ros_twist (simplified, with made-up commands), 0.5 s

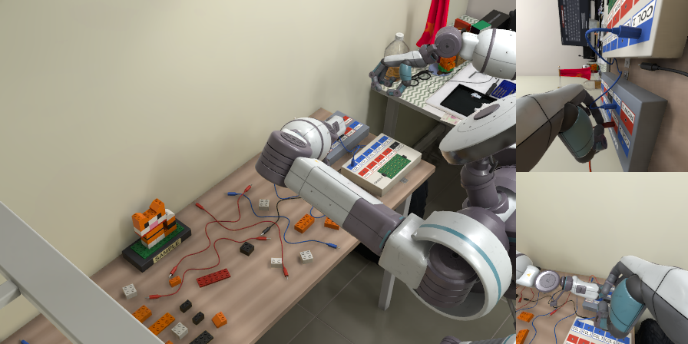R 636 -399 272, -1 57 -82, 100 1 0, 6, tips 24 39 133, 27 78 136, 9 54 93. L 823 -322 70, 77 -26 -59, 27 96 -8, 0, tips 23 -49 132, 28 -71 137, 9 -55 83. Camera -244 1157 1560, 50 -54 -68, -74 -67 -1

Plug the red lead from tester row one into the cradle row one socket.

right_twist: {linear: {x: -0.001, y: 0.000, z: 0.000}, angular: {x: 0.00, y: 0.00, z: 0.00}}
right_gripper: {position: 0.007}
right_thumb: {thumb_x: 0.000, thumb_y: 0.000, thumb_z: 0.000}
right_index: {index_x: 0.000, index_y: 0.000, index_z: 0.000}
right_middle: {middle_x: 0.000, middle_y: 0.000, middle_z: 0.000}
left_twist: {linear: {x: 0.000, y: 0.000, z: 0.000}, angular: {x: 0.00, y: 0.00, z: 0.00}}
left_gripper: {position: 0.006}
left_thumb: {thumb_x: -0.002, thumb_y: 0.029, thumb_z: 0.006}
left_index: {index_x: -0.004, index_y: -0.029, index_z: 0.006}
left_middle: {middle_x: 0.000, middle_y: 0.001, middle_z: 0.015}
